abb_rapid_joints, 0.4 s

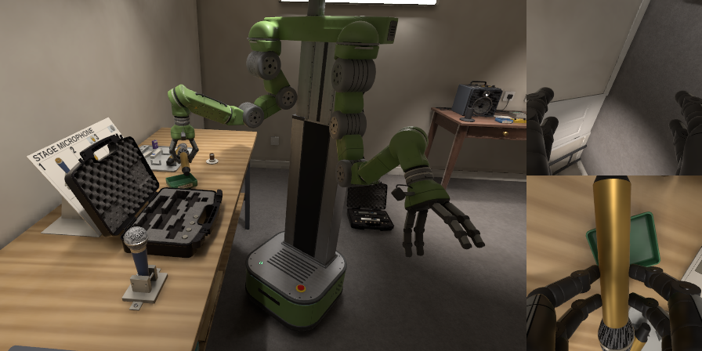R joints 21 -36 90 61 60 -150 71, 411 -334 109, 1 -4 -100, 85 -53 3, 26, tips 18 -20 146, 18 21 146, -18 21 146, -18 -20 146. L joints 52 5 15 115 145 109 155, 408 612 174, 45 56 -70, -28 -65 -71, 126, tips 18 74 147, 18 -74 147, -18 -74 147, -18 74 147. Torso joints 644. Base. Camera 1061 648 590, -69 -58 -44, -66 75 3
T_ROB_R: MoveAbsJ [21.4,-36.1,90.4,60.6,60.0,-149.9,71.5], vmax, fine, tool0;
T_ROB_R: g_MoveTo 25.8;
T_ROB_R: Set_thumb [18.5,-20.3,146.0];
T_ROB_R: Set_index [18.4,21.4,146.0];
T_ROB_R: Set_middle [-18.4,21.5,146.4];
T_ROB_R: Set_ring [-18.4,-20.4,145.7];
T_ROB_L: MoveAbsJ [51.9,5.3,15.0,115.4,145.3,109.0,155.2], vmax, fine, tool0;
T_ROB_L: g_MoveTo 126.1;
T_ROB_L: Set_thumb [18.4,74.0,146.6];
T_ROB_L: Set_index [18.4,-74.1,146.5];
T_ROB_L: Set_middle [-18.4,-74.1,146.5];
T_ROB_L: Set_ring [-18.4,74.1,146.5];
Set_torso [643.6];
Set_base [0.0,0.0,0.0];

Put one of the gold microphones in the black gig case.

T_ROB_R: MoveAbsJ [3.4,-26.8,86.4,55.3,59.6,-150.5,64.0], vmax, fine, tool0;
T_ROB_R: g_MoveTo 11.1;
T_ROB_R: Set_thumb [18.4,4.6,135.0];
T_ROB_R: Set_index [18.4,-13.4,128.2];
T_ROB_R: Set_middle [-18.4,-15.4,126.9];
T_ROB_R: Set_ring [-18.4,12.5,129.8];
T_ROB_L: MoveAbsJ [52.0,5.0,15.6,115.0,145.4,109.0,155.2], vmax, fine, tool0;
Set_base [-0.1,-0.1,0.0];
